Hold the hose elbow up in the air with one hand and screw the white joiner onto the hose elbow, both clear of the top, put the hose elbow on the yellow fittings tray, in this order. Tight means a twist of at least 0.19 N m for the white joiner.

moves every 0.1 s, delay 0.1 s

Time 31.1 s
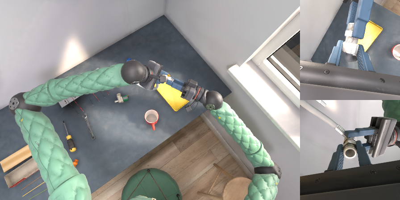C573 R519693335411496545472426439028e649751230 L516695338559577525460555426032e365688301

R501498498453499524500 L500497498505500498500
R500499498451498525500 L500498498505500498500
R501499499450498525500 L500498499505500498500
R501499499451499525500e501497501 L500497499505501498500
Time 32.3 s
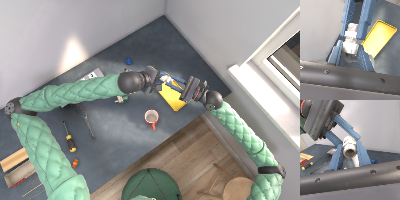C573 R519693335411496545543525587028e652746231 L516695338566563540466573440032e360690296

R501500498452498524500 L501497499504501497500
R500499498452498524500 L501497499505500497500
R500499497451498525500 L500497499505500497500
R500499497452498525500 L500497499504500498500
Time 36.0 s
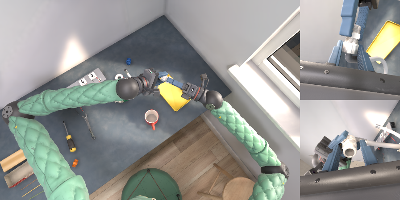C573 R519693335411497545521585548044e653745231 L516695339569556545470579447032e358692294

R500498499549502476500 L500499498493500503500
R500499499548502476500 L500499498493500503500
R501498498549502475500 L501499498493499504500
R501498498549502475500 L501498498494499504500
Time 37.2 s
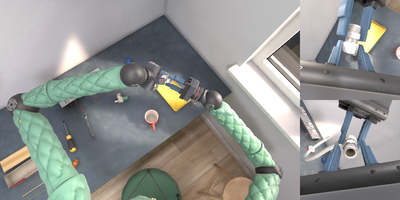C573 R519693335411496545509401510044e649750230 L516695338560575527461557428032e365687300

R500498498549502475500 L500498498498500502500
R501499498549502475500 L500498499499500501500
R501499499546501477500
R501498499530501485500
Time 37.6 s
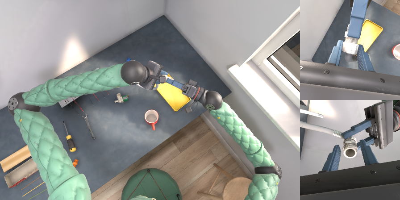C573 R519693335411497545470429436044e648750230 L516695338559577525460554426032e365687300

hold
R500498498
R500498498500500500460
R500498498500500500460
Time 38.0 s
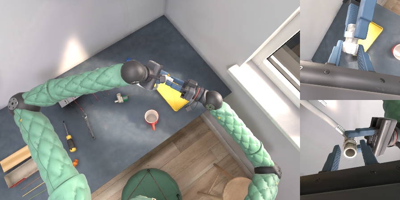C573 R519693335411496545467436430044e648750230 L516695338559577525460554426032e365687300

R501498498500500500460
R501499499500500500464
hold
hold
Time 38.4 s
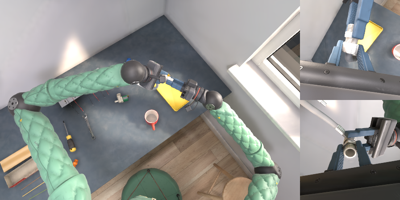C573 R519693335411497545467436430028e648750231 L516695338559577525460554426032e365687300

R500498498497500502500
R500498498480499510500 L501498498502500499500
R501498498461498519500 L501498498503500498500
R500498498453498524500 L501498498504500498500
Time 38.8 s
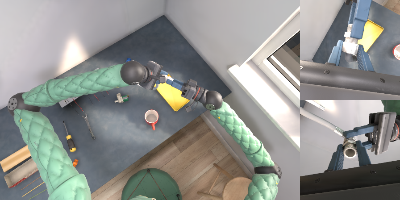C573 R519693335411497545483410460028e649750231 L516695338560575527461557428032e364687300

R500499499450499525500 L501498499505500498500
R500499499451499525500 L501498499505500498500
R500499499451498525500e500499502 L501498499505500498500
R500499499451498525500 L501497498505500498500
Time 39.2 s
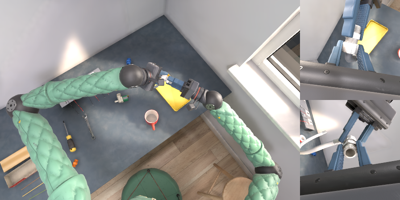C573 R519693335411496545515404523028e649749231 L516695338562572532463563432032e363688298

R500498498451498524500 L501497498504501498500
R500499498451499524500 L501497498504501498500
R500499499450498525500 L501497498505501497500
R500499499451498525500 L501497499505500497500
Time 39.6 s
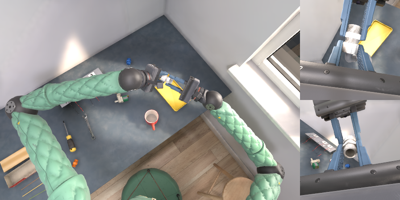C573 R519693335411496545542455579028e650748231 L516695338564567536465568436032e361689297

R500499499452498524500 L500497499505500498500
R500499498451498525500 L500497498504500498500
R500499498451498524500 L501497498504501497500
R500499498452498524500 L501496499505501497500
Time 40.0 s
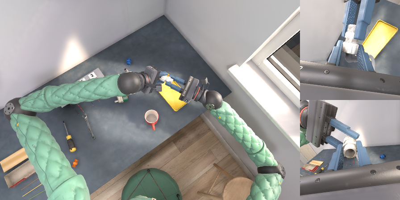C573 R519693335411496545541534585028e651746231 L516695338567563540467573441032e359690295

R500499498451498525500 L501497499505500497500
R500499498451498525500 L501497499505500497500
R500499498451498524500 L501497499504500497500
R499499498450498525500 L501497499504500498500
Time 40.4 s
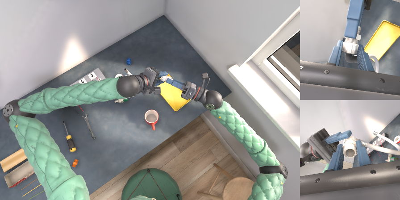C573 R519693335411497545515592536028e653744231 L516695339569558544469578446032e358691294

R499499498451498525500e502495502 L501497499505500498500
R500499498451498525500 L501498499505500497500
R500499498450498525500 L501498499505500497500
R499499497451498525500 L501498499505500497500
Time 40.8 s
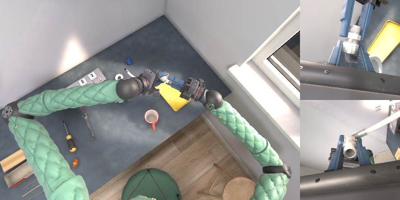C573 R519693335411497545479591465028e655741232 L516695339571552547472583451032e356693292

R500498497452498525500 L501497499504500498500
R500498498452498524500 L501497499504500498500
R500498498450498525500 L501498499505500497500
R500499498450498525500 L501498499505500497500e499503498
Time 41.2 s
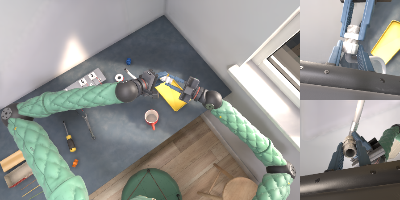C573 R519693335411497545456533416028e658736232 L516694339573546550475587457032e355694290

R500498498454498523500 L501498499504500498500
R500498498472499515500 L501498498503500499500
hold
R500498498499500501500
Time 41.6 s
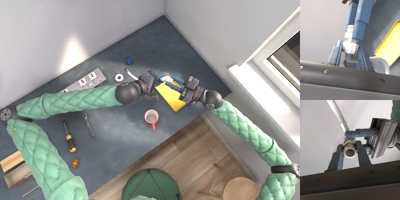C573 R519693335411497545456484412028e660733233 L516694339574543552476589461032e354694290

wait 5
R500497498
hold
hold
hold
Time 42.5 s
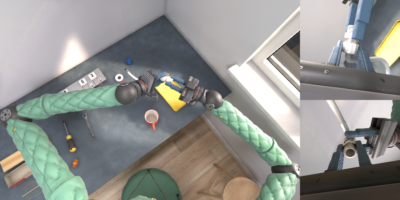C573 R519693335411497545456484412028e660732233 L516694339574542552476589461032e354694290

hold
R500498498500500500516
hold
hold
hold
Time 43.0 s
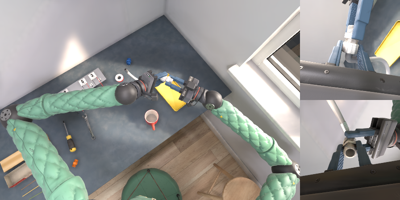C573 R519693335411497545456484412043e660732233 L516694339574543552476589461032e354694290

hold
hold
R500498498511501495500
R500498498531501485500 L500498499
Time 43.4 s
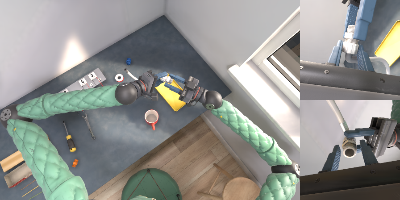C573 R519693335411497545456486411044e660733233 L516694339574543552476589461032e354694290

R500499498544502478500 L500498499499500501500
R500498499549502476500 L501499499498500501500
R500498499548502476500 L501499498497500501500
R501498498549502475500 L501498498497500502500
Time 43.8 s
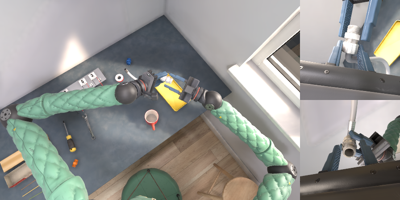C573 R518693335411496545461554426044e656739232 L516695339574544551476588459032e355694290

R500498498550502475500 L500498498497500503500
R500498498549502475500 L501498498496500503500
R500498498549502476500 L501499498495499503500
R501499498549502476500 L501499498494499503500
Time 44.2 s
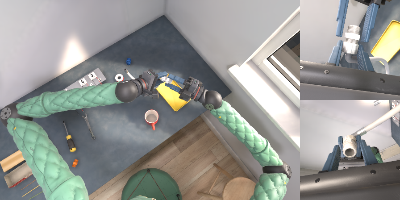C573 R518693335411497545495600497044e654743232 L516695339571551548472584453032e356692292

R501499499548502476500 L501499498494500503500
R500498499548502476500e495505502 L500498498494500503500
R500498498549502476500 L500499499494500503500
R501498498550502475500 L500499499494500504500
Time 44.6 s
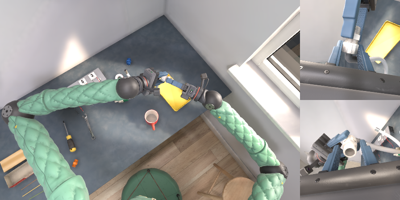C573 R518693335411496545529572563044e652745231 L516695339569558543469578445032e358691294

R501498498549502475500 L500499498493500504500
R500498499549502475500 L501498497493499504500
R500498498550502475500 L501498498493499504500
R500499498550502475500 L501498498494500504500
